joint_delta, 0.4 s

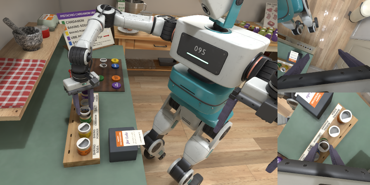R joints 98 41 -108 87 -83 78 -44, 519 -241 111, 0 0 -100, 100 -3 0, 48. L joints 117 66 -84 116 -65 112 -125, 348 301 331, 0 0 -100, 0 100 0, 128. Torso joints 291. Base. Camera 757 314 684, -56 -56 -62, -76 64 11

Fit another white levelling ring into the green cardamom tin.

R499495484497502483500490 B500500500
